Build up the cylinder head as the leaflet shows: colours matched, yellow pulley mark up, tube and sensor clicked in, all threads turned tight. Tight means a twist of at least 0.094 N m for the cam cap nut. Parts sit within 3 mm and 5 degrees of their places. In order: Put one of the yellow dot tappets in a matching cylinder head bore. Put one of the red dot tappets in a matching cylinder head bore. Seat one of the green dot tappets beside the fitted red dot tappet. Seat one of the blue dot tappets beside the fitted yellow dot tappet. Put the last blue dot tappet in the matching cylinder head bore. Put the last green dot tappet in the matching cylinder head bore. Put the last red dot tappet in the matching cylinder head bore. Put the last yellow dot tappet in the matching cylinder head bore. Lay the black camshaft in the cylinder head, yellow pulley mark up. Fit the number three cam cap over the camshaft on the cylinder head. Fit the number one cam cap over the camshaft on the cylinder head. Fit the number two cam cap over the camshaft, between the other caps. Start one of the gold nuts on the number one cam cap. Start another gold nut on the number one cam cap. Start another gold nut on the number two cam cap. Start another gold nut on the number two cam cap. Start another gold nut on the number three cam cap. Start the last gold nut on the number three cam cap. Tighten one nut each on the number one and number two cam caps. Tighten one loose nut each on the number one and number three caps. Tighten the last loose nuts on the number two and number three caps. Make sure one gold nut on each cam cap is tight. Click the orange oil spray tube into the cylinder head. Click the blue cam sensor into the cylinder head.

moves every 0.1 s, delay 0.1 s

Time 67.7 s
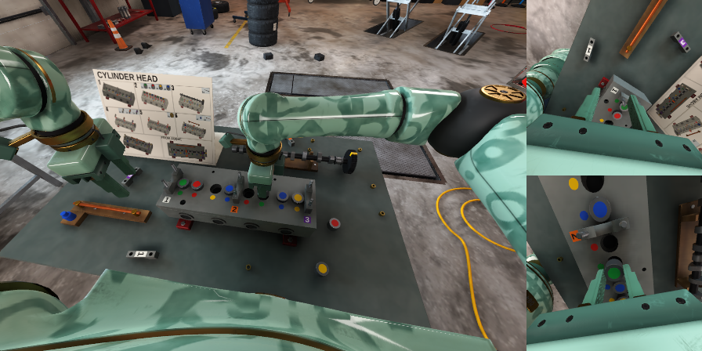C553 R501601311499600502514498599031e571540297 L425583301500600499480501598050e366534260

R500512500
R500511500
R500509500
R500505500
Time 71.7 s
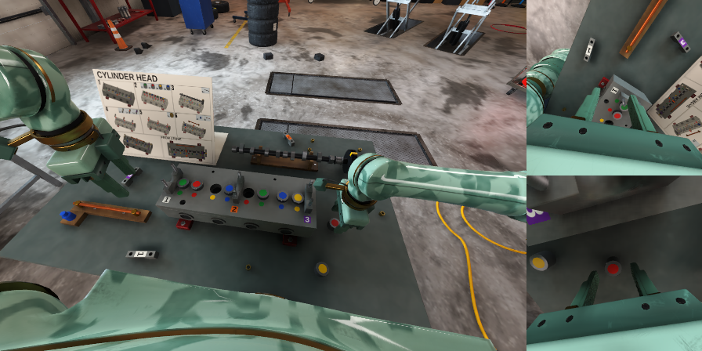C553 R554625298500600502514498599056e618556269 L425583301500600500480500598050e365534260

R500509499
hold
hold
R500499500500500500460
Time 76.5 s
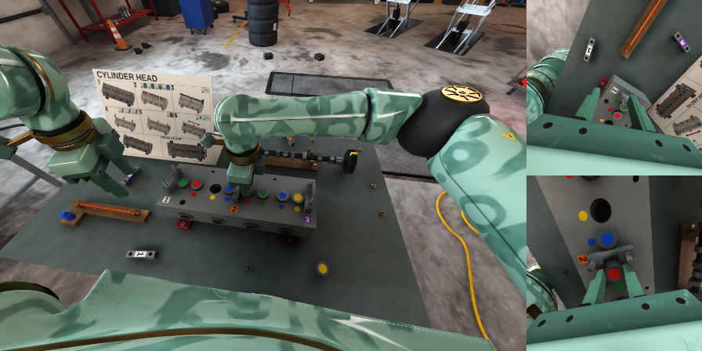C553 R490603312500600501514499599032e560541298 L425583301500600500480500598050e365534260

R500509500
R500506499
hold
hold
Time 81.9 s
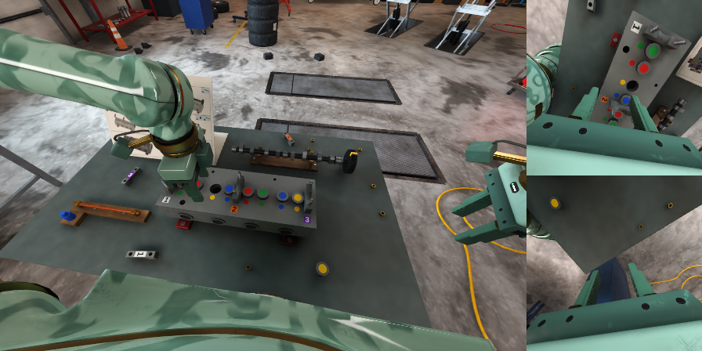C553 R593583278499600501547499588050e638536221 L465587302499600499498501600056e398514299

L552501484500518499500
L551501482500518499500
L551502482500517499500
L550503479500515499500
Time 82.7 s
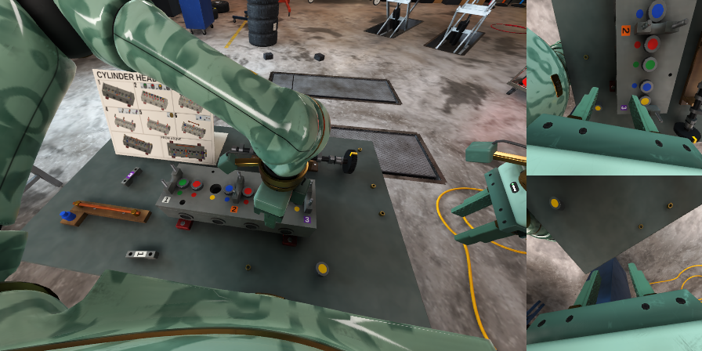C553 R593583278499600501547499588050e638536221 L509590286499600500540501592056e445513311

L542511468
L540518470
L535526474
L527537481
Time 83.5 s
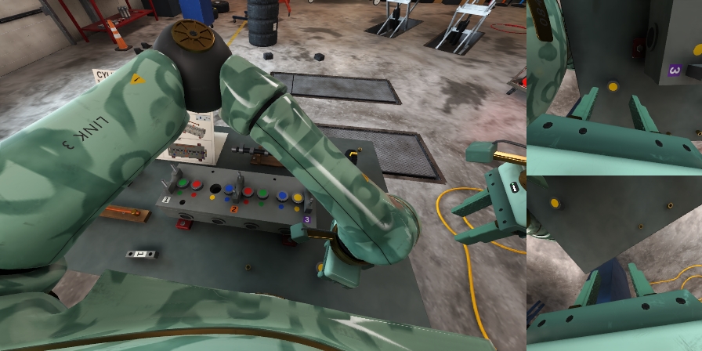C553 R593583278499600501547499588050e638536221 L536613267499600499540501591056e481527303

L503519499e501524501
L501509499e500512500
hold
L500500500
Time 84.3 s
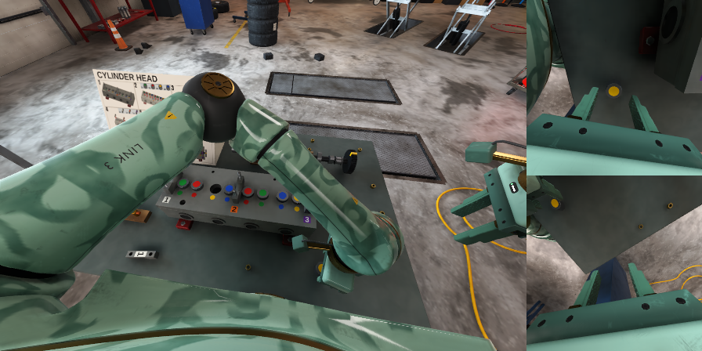C553 R593583278499600501547499588050e638536221 L538623266500600500540500592056e483538303

L500508500e497513502
L501516500e497525501
L501519499e495531501
L500516499500499500500e495528500
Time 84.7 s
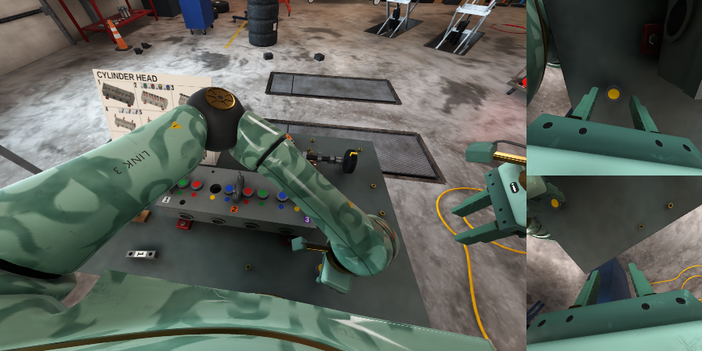C553 R593583278499600501547499588050e638536221 L538627266500600499540501591056e482543303

L500509499e496517500
L500503500
hold
hold
L499499499500500500460
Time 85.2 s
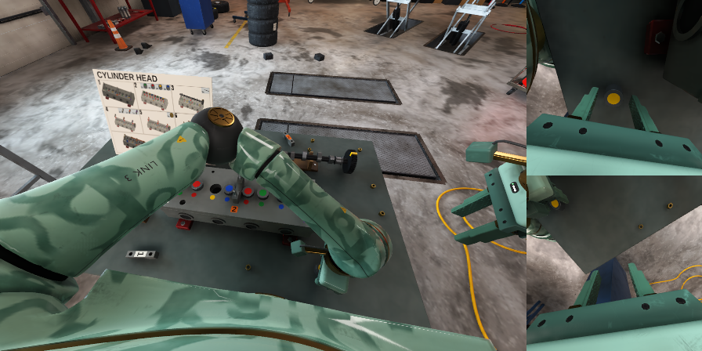C553 R593583278499600501547499588050e638536221 L538630266500600499540501592056e481551303

L499499499500500500460
L500499500500500500460
L500500500500500500490
L500498500500500500490
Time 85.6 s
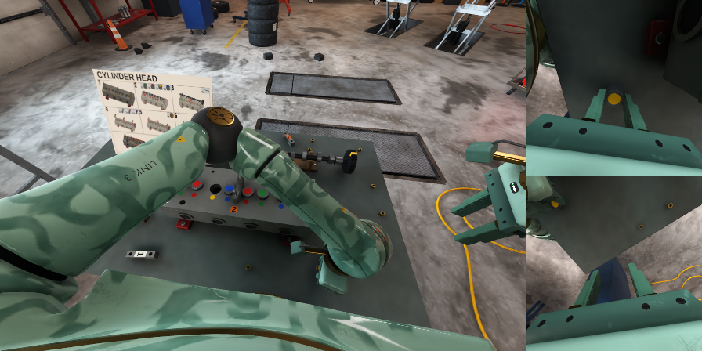C553 R593583278499600501547499588050e638536221 L538630266500600499540501592031e481551303

L498492500500500500490
L495483503
L485472510500499500500
L475463517500497500500
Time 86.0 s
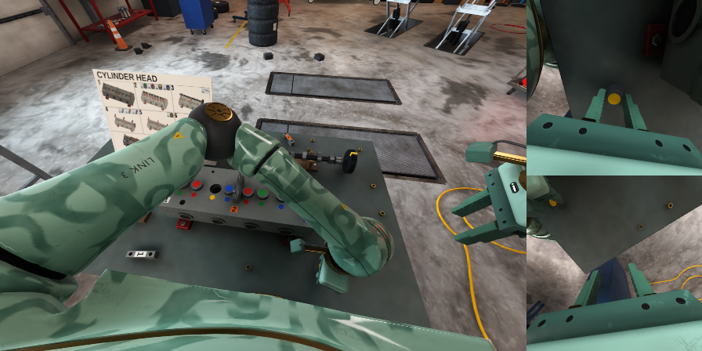C553 R593583278499600501547499588050e638536221 L537627266500600499540501592031e480548304

L469459520500497500500
L468459520500497500500
L468460521500496501500
L466461523500496501500
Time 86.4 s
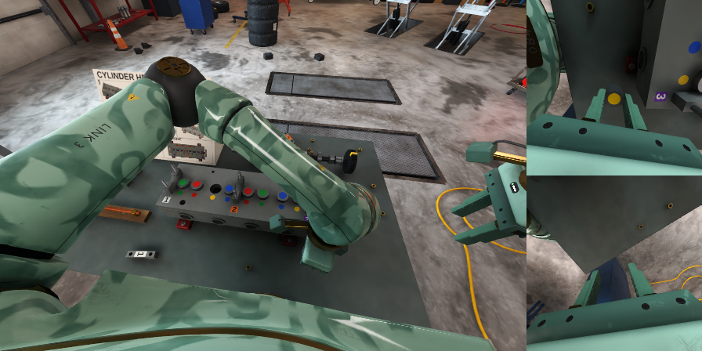C553 R593583278499600501547499588050e638536221 L526611274501600500536500593031e467535311

L462467525500496501500
L458474527500496500500e445484505
L456478529500495501500
L455479529500495501500
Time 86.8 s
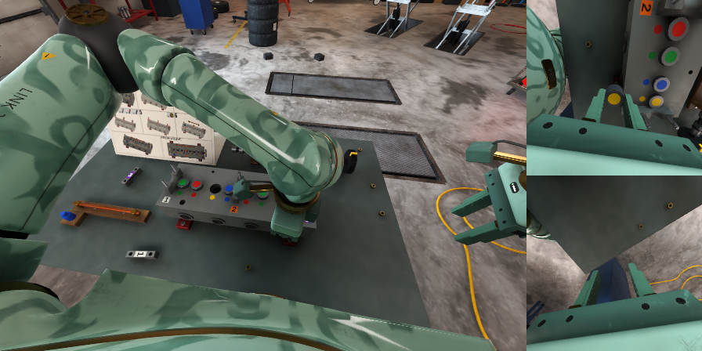C553 R593583278499600501547499588050e638536221 L511597284501600500531500595031e446525314

L455480529500496501500
L455482529500496501500
L454486530500495501500
L453493531500495501500
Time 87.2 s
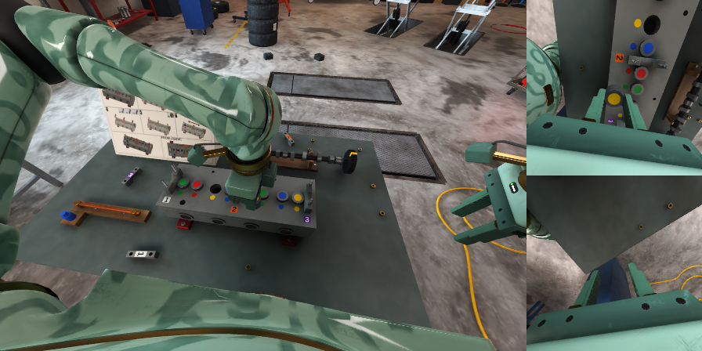C553 R593583278499600501547499588050e638536221 L492589296501600500525500597031e422520311

L454505531500495501500
L457516528500495501500
L463526524500496501500
L471531519500497500500
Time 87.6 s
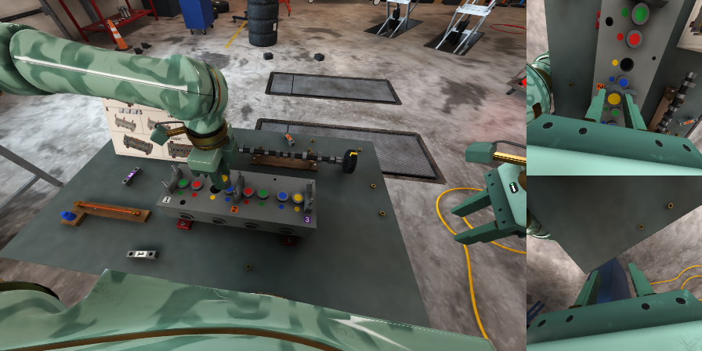C553 R594583278499600501547499588050e638536221 L474590309500600499518501598031e402524305

L482528511
L492520504
L497510501
hold
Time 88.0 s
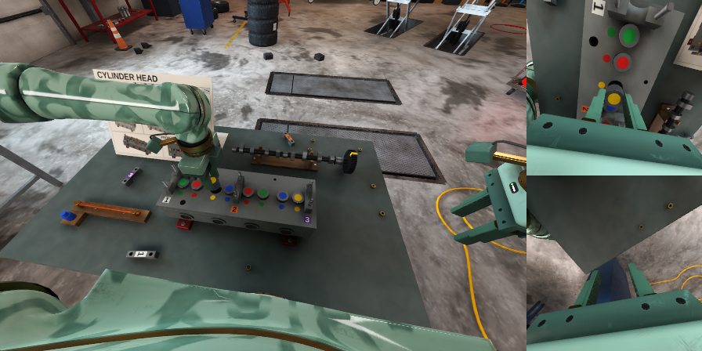C553 R594583278499600501547499588050e638536221 L466601314500600499515501599031e396533301

hold
hold
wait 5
L501504500500500501500
L502508501
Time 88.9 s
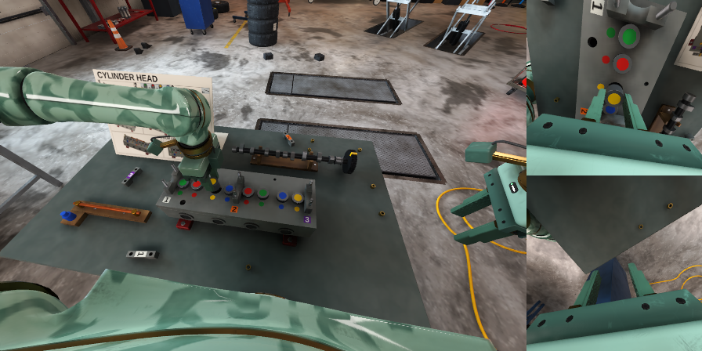C553 R593583278499600501547499588050e638536221 L466602314500600499515501599031e395533301

L501511501
L500512500
L499511499
L500510499
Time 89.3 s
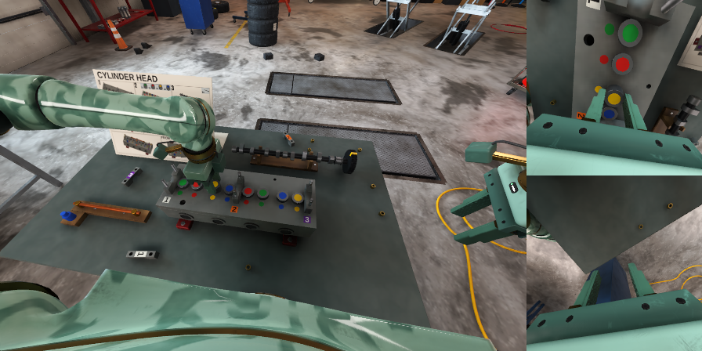C553 R593583278499600501547499588050e638536221 L466607315499600499515501599031e397535302

L500505500
L500501500
hold
hold
R497502506500499500494 L500500499500500501514
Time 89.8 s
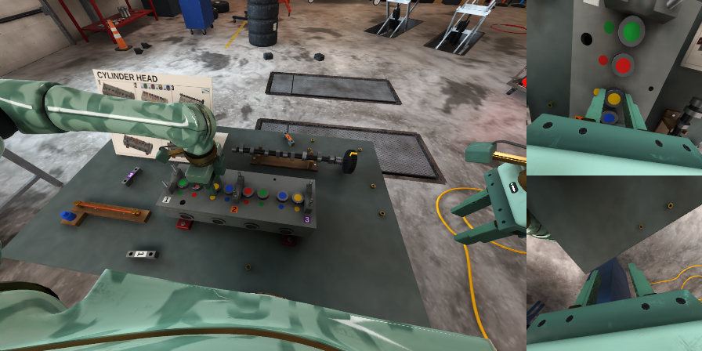C553 R593583278499600501547499588050e638536221 L466609315500600499515501599031e397537303

R493505514 L500499500
R487509526500497499500 L500492502
R483512536500496499500 L502486506
R480514542501495500500 L507485520
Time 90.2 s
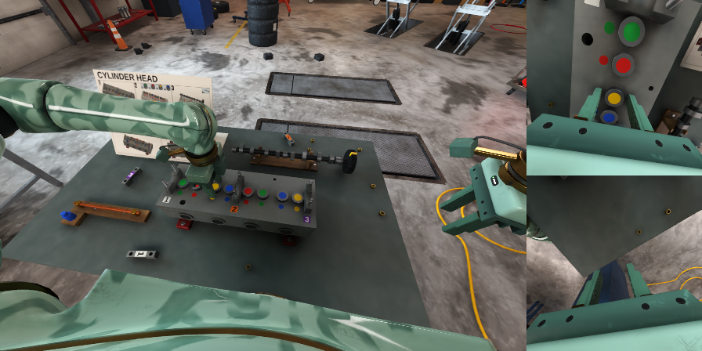C553 R591585284500600501545499589044e637535229 L466608315499600499515501599045e397536303

R479515544501494500500 L513489535500500499500
R478515545501494500500 L517495545
R478515546501495500500 L518502548
R478515546501495500500 L518507549
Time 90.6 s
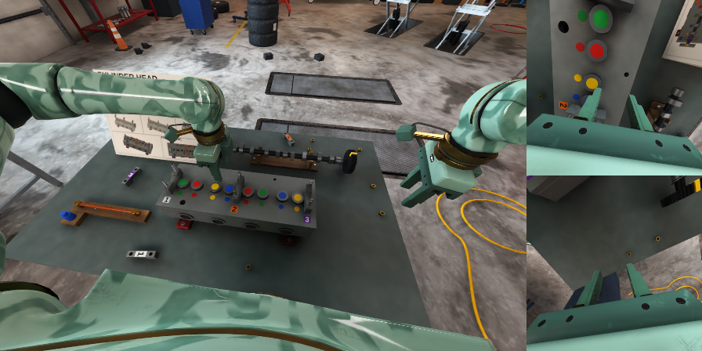C553 R582592302500600501538499593044e632535250 L471604327499600499515501599045e403534306

R478515545501494500500 L518509549
R478515545501494500500 L518511549501501500500
R478515545502495501500 L518512548
R478515546502495501500 L517512546
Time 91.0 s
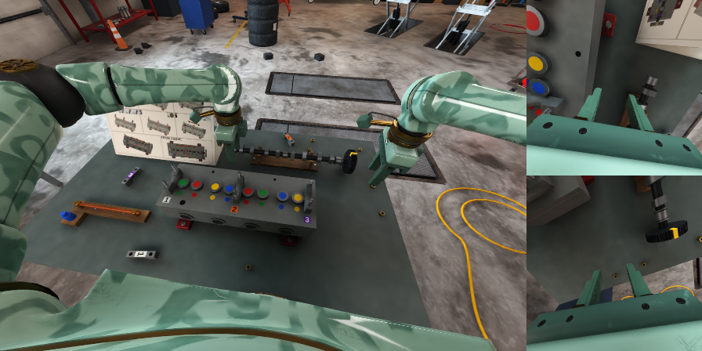C553 R573598321501600500530499595044e622538268 L478607348499600499516502599045e417539312

R478514545501494500500 L515510540
R477514546501494500500 L511507529
R478514545502495500500 L506505518
R480513541502495500500 L502502509
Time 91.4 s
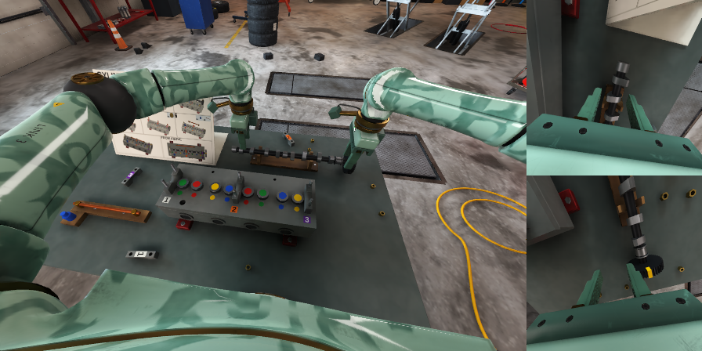C553 R564604340500600500523500597044e607543282 L485611364499600498516502599045e433544315

R482512536501495500500
R487508527
R492505517502498500500 L500500499
R497501508
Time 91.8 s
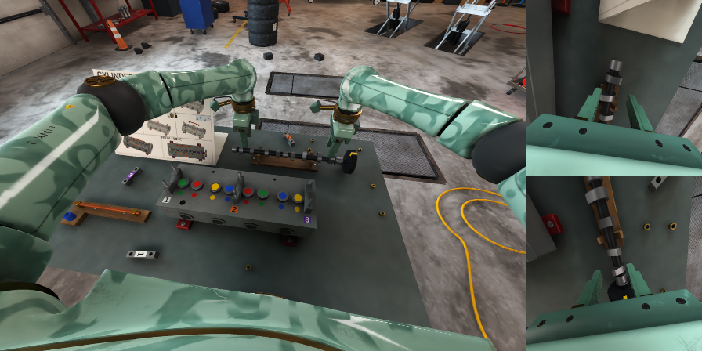C553 R557609355500600500517500599044e591548291 L485612367500600499516501599045e436545315

hold
hold
hold
hold
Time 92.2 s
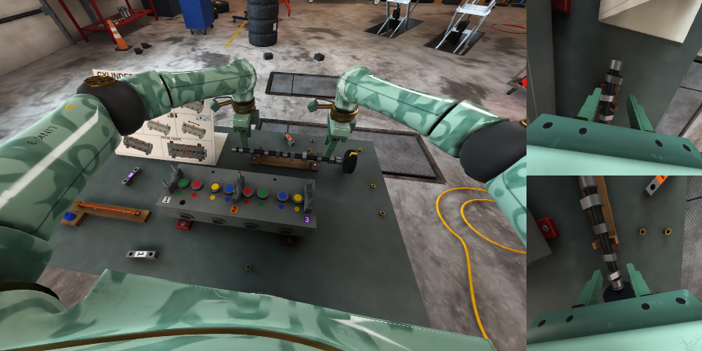C553 R556610357500600502516498599044e589549292 L485612367499600500516501599045e436545315

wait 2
R500505499 L500507498
R501510498 L499514497
R501515498 L499521497
R501517498499499500500 L499522497500499500500
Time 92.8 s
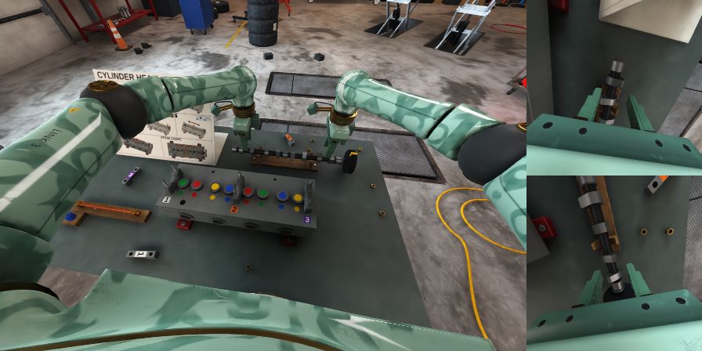C553 R557613357500600502516498599044e589550291 L485616366499600500516501599045e436547315

R500519497 L499521496
R500519497 L499517497
R500515497 L500509498
R501511498
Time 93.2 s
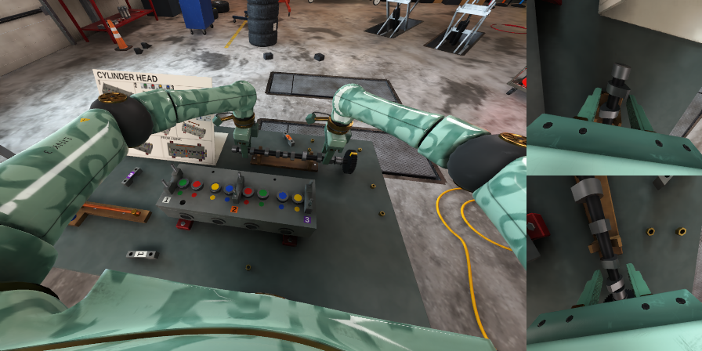C553 R557621356500600501515499599044e588554291 L485624365499600499515501599045e436552315

R500505498 L500499499
R500501499
hold
R500500500500499500460 L500500500500500500460
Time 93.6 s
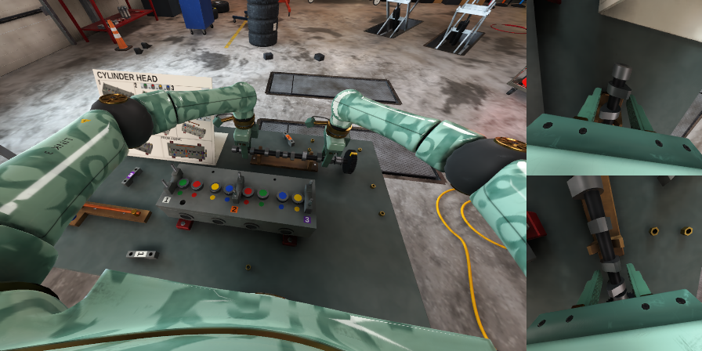C553 R557623355500600501515499599044e588556291 L485624365500600499515501599045e436552314

R500500499500499500460 L500500500500500500460
R500499499500500500461 L500499499500500500466
hold
R500497500 L500498500
R500490500 L500491499
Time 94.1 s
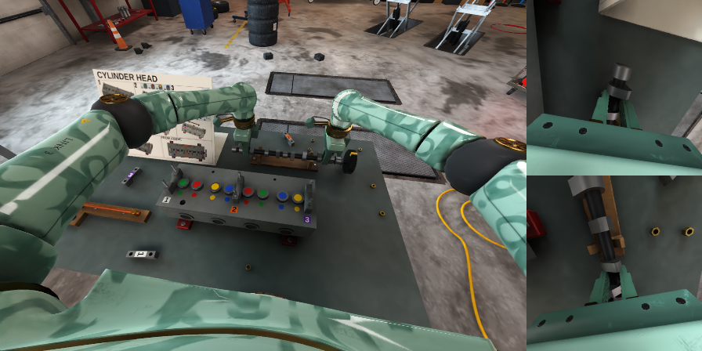C553 R557623355500600501514499599019e588556291 L485625365499600499515501599019e436552314

R499481499e505487501 L499481498
R495469494e509480500 L496470493
R490462487 L491463486
R483459478 L484464477
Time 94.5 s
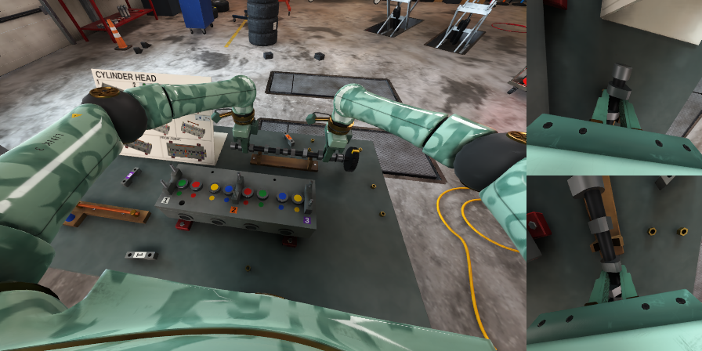C554 R556618354500600501514499599019e590552290 L484618363498600499515501599019e433548314

R478463472 L479469471
R474468468 L475472467e457479490
R473469466 L474473466e459478487
R473469466 L474473465
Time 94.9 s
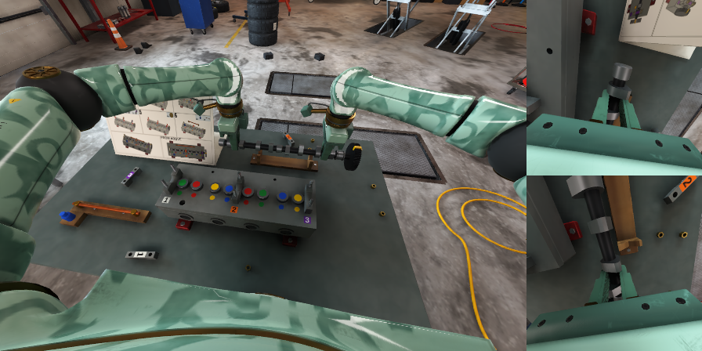C553 R550606346501600502515498599019e595544289 L478607355499600500515500599019e418540312

R474469466 L474473465
R473471466 L474475465
R473472466 L474476466
R472477465 L473480464
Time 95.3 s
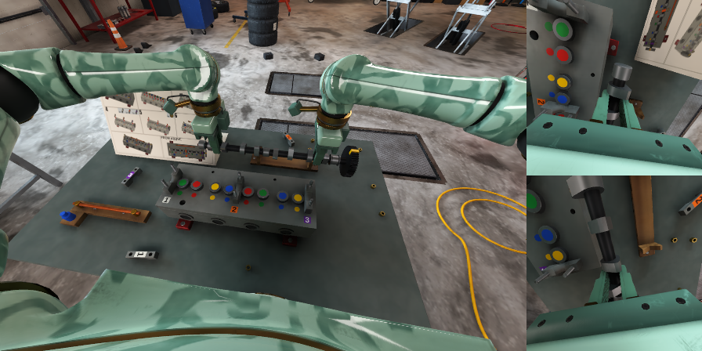C553 R539596332500600502515498599019e596536288 L467597342499600500515500599019e402532305

R471482463500500500500 L472485462
R471490463 L472493462
R471497464 L472500464
R478507473 L479510472
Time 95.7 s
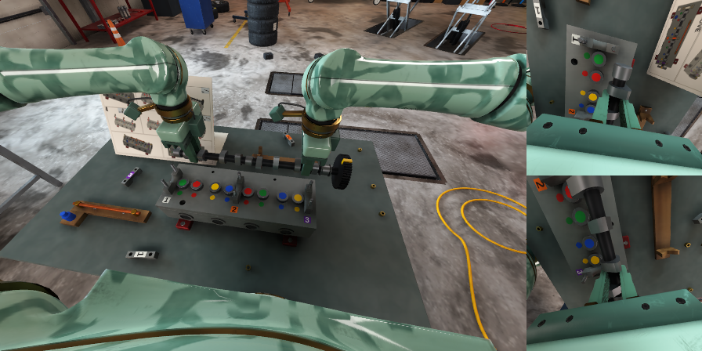C553 R526590316500600502515498599019e593529290 L454590325499600500515500599019e388529295

R486514482 L487517482
R493516491 L495519490
R498512497 L499515496500500499500
R499505499 L500508498
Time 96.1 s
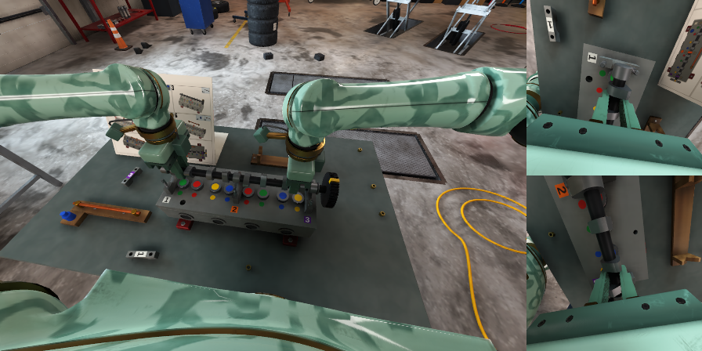C553 R519596308500600501514499599019e589532292 L447597318499600500515501599019e382533289

R499498499500500500500
hold
hold
hold
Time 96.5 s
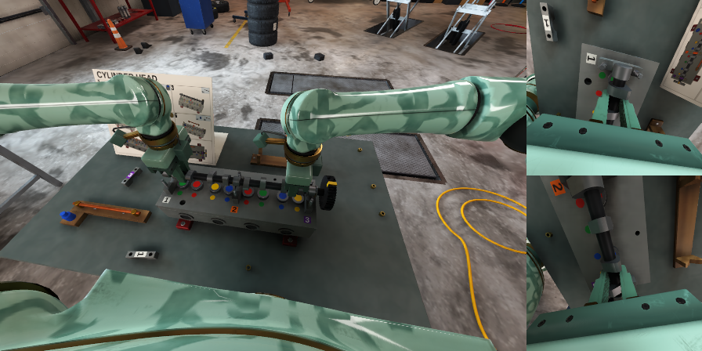C553 R519598308500600501514499599019e588533292 L447599317499600500515501599019e381535289

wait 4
R499498498 L501501498499500500500
R499501497499500500500 L500503497
R499503497 L500506497499500500500
R499504498499500500500 L500507498
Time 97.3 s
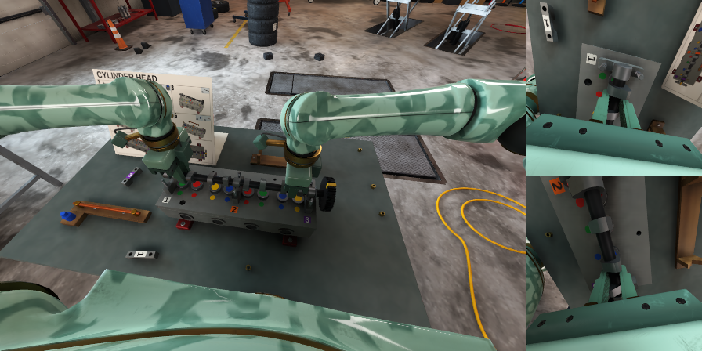C553 R519600308500600500514500599019e588534292 L447600317499600499515502599019e382535289

R499504498 L501507499
R499504499 L501506499
R500503498 L501505499
R500502498 L501505498
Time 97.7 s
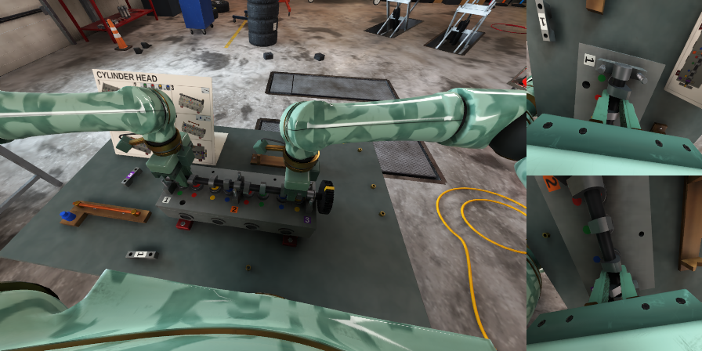C553 R519604308500600500514500599019e588537292 L447604317499600498515502599019e382537289

R499499499
R499498499
hold
hold
R499498499 L500498499
R498498499
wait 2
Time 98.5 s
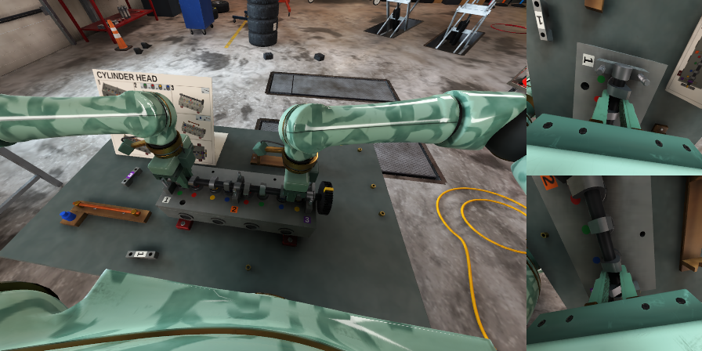C553 R519604308501600500514500599019e588537293 L447606317500600498515502599019e382538289

L500498499
hold
hold
R499502499500500501517
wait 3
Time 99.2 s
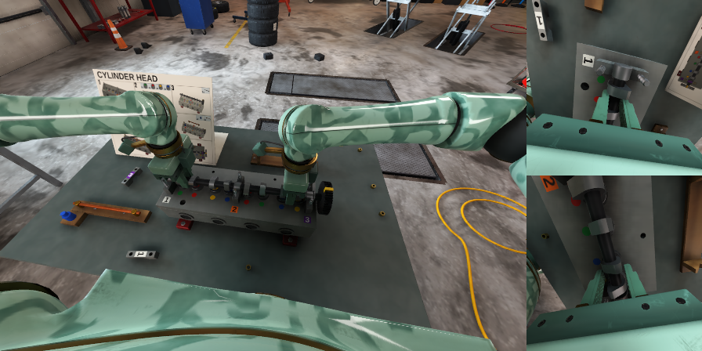C553 R518605308500600500514500599036e588538293 L447606317499600498515502599019e382538289

R501496498
R500488499
R503477498
R508465496501501500500
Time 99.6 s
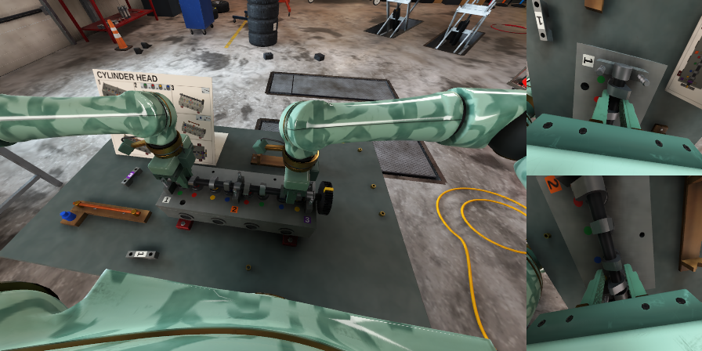C553 R518602308500600500514500599036e588537292 L447606317499600498515502599019e382538289

R519463491501503500500 L500500499500500500517
R533471486501505499500
R544482483501506499500 L500496499
R549489481500506499500 L500488499
